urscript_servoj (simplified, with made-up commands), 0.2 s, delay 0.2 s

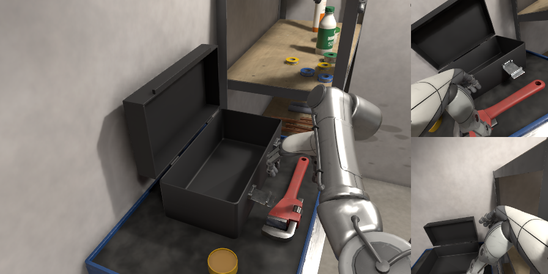R joints 55 74 -7 122 -105 78 -92, 546 -195 1423, 33 66 -68, 94 -31 15, 104, tips 9 -10 133, 25 112 135, 7 113 135, -11 113 131. L joints 53 47 -46 120 -138 89 -110, 556 93 1069, 0 -11 -99, -100 1 0, 85, tips 10 -1 134, 25 -102 136, 6 -101 135, -11 -102 131. Torso joints 853. Camera 457 781 1624, 38 -74 -55, -90 -42 -5
right: servoj([0.9625, 1.2866, -0.1184, 2.1351, -1.8319, 1.3539, -1.6099])
right: rq_move(0)
right: set_thumb([0.009, -0.010, 0.133])
right: set_index([0.025, 0.112, 0.135])
right: set_middle([0.007, 0.113, 0.135])
right: set_ring([-0.011, 0.113, 0.131])
left: servoj([0.9183, 0.8147, -0.8006, 2.0895, -2.4153, 1.5604, -1.9184])
left: rq_move(47)
left: set_thumb([0.010, -0.001, 0.134])
left: set_index([0.025, -0.102, 0.136])
left: set_middle([0.006, -0.101, 0.135])
left: set_ring([-0.011, -0.102, 0.131])
set_torso([0.853])

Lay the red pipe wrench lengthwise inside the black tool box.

right: servoj([0.9643, 1.2866, -0.1188, 2.1352, -1.8316, 1.3550, -1.6092])
left: servoj([0.8784, 0.7775, -0.8960, 2.0560, -2.5449, 1.5727, -1.9328])
left: set_index([0.025, -0.101, 0.135])
left: set_middle([0.006, -0.102, 0.135])
